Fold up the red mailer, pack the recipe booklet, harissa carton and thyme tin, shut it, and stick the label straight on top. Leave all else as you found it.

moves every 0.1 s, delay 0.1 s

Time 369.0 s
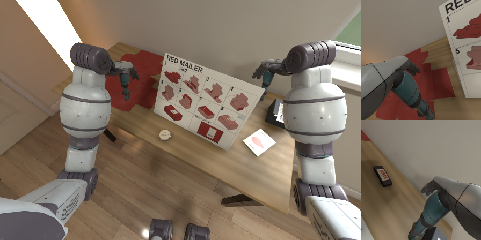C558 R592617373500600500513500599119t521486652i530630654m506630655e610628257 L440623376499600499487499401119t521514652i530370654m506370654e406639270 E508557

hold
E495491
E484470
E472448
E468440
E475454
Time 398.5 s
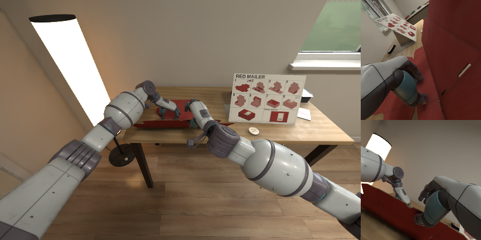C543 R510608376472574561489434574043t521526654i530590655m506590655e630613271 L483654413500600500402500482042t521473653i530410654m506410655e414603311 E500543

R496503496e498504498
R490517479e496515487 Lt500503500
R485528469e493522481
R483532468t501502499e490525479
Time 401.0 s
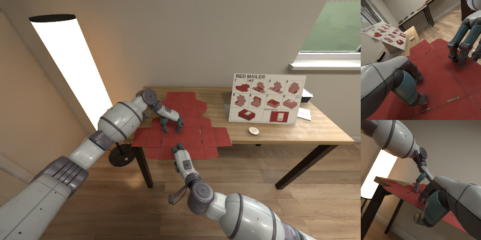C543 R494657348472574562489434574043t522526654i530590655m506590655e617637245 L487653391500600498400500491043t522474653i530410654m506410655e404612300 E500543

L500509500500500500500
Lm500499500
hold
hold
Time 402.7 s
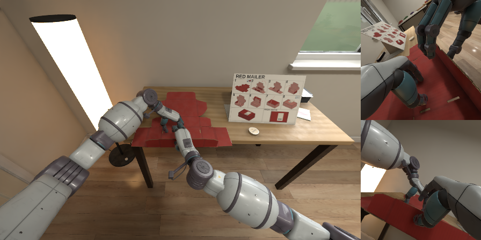C543 R494636367471564571493425566046t521523654i530590655m506590655e613635257 L487654391500600498400499491043t521474653i530411654m506411654e404612301 E500543

R502509524511502502500t500510498 Lt501499501i500497501
R501510516
R500506507503500501500t499503500
Rt499500500 Li500497501m500498501
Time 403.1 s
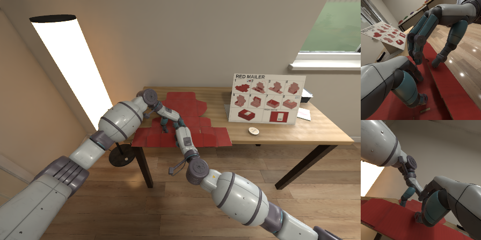C543 R494638375471554579497417556037t522533652i530590655m506590655e608639256 L487654392499600498400499491042t521473653i530411655m506410654e404612301 E500543

Rt499498501 Lt501500500
Rt499496501
Rt499495501
R500502501499500500500t499494501 Lt501502500i500495500m500497501
R500499494496499499500t499489501i500504500m500504500 Lt501503500i500494500m500496501
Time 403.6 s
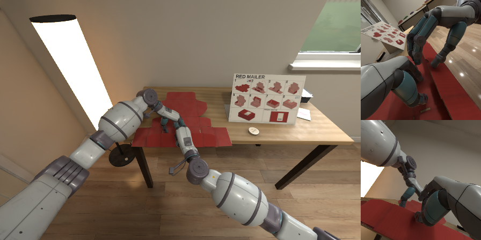C543 R494638375470553580497416555037t522532652i530590655m506590655e608639255 L487654392499600498400499491042t521473653i530411655m506410654e404612301 E500543

R502496485492499498500t499483501i500508500m500508500
R511495479489499499500t499480500i500510500m500510500e523486500 Lt501504501i500494501
R520497476487500502500t499481499i500509500m500509500e530483495 Li500494501m500495502
R531499476487501505500t500487499e536480488 Lt501505501i500493501
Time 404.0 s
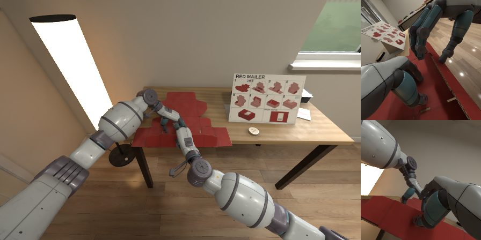C543 R496636369470561574496422563060t521517653i530597655m506597655e613636255 L487654391499600498400499491043t521473653i530410654m506410654e404612301 E500543

R538502478486501506500t501497500
R544504485486501508500t501505501 Lt501506500
R546507494485500509500t501508501e543467485
R547509501485500510500t500506500e543461490 Lt501506500i500493501
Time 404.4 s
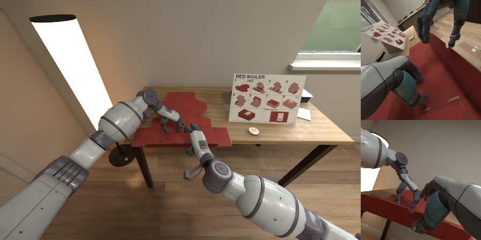C543 R511637359465571561503436576074t521508653i530602655m506602655e629627249 L487654392499600498400499491044t521474653i530409654m506409654e404612301 E500543

R548509506484499510500 Lm500495502
R548510507484499511500 Lt500502501
R548510507485499511500 Lt500501500i500495501m500497501
R546511507485499510500e532454495 Lt500495500i500501500m500500501
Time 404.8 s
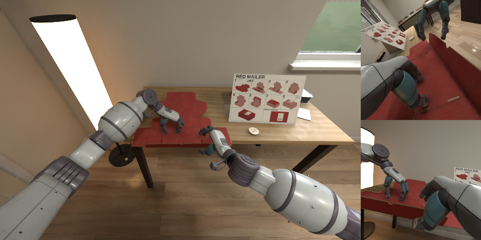C543 R530641359454577544510455589068t521514653i530602655m506602655e646610245 L487654391499600498400499491048t522478653i530409654m506409654e404612300 E500543

R542511511485498509500 Lt500492499i500504500m500502500
R529509521486497508500
R513506532488496507500
R501504539489495506500 Li500501500m500499500
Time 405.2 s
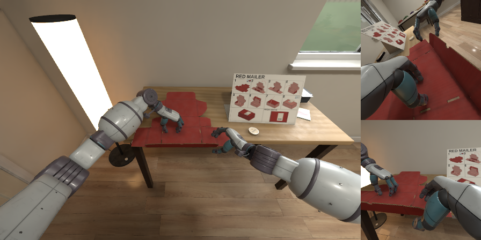C543 R546645363442577527513476596068t521514653i530602655m506602655e656593245 L487654392499600498400499491042t522473653i530411654m506411654e404612301 E500543

R496503540490495505500 Lt499500500i500499500
R488500536493496504500e486498535 Lt499501500m500498500
R480498530 Lt499502501
R470497518 Lt499503501i500499501m500498501
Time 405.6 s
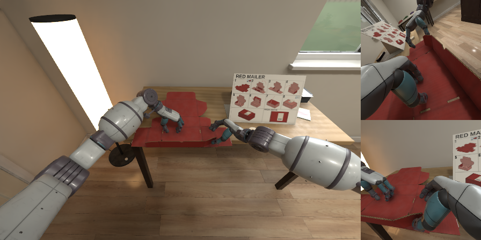C543 R544645378435575513507489599070t521512653i530602655m506602655e653587261 L487654391499600498400499491040t522471652i530411654m506411654e404612300 E500543

R465497509499501497500t501502501
R462500499500501494500t502502501
R462503492500501493500e481520513
R465508484500501492500e483519509
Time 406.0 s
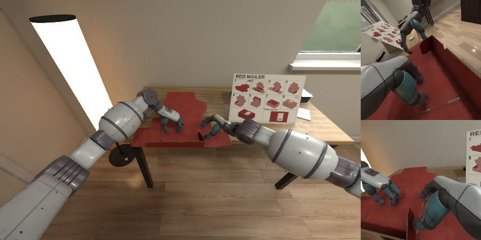C543 R531644382437577511506491599068t520514653i530602655m506602655e645595269 L487654391499600497400499491040t522471653i530411654m506410654e404612301 E500543

R470511481500500492500t502500500e485517506 Lt499504500i500498500
R481508487500500494500
R494503497500500498500
R503492512500500503500t500498500
